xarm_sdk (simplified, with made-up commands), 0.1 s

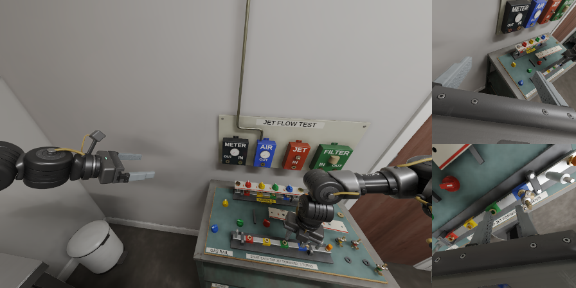R 359 -351 96, 0 0 -100, -60 -80 0, 41. L 535 181 387, 48 -73 -49, -83 -56 1, 110. Base. Camera 138 -12 713, 83 -11 -55, -14 -99 0
right.set_servo_cartesian([358.5, -350.8, 96.5, 180.0, -0.1, -37.0])
right.set_gripper_position(318)
left.set_servo_cartesian([534.6, 180.6, 386.9, 178.5, -60.8, -54.6])
left.set_gripper_position(850)
base.move(0.0, 0.0, 0.0)

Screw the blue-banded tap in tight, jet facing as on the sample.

right.set_servo_cartesian([346.6, -362.3, 96.4, 179.9, 0.1, -37.1])
left.set_servo_cartesian([535.1, 180.6, 386.7, 178.5, -60.8, -54.6])
base.move(0.1, 0.0, 0.0)
